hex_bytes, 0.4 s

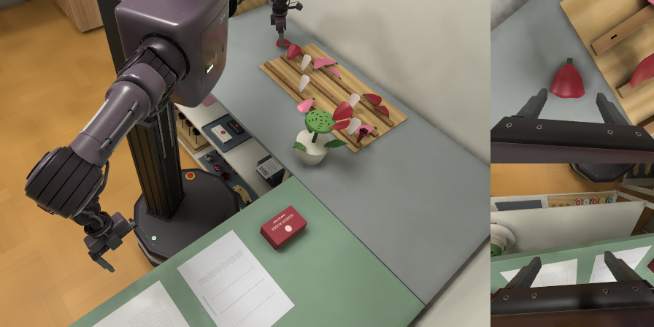R -253 991 392, 39 91 -15, 71 -19 68, 110. L 252 1023 1497, 19 98 0, -2 0 -100, 85. Base. Camera 1822, 6 81 59, 100 -8 0

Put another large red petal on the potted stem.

8048037FC8008008000007AD7509547FE7FC81E3A2800800800
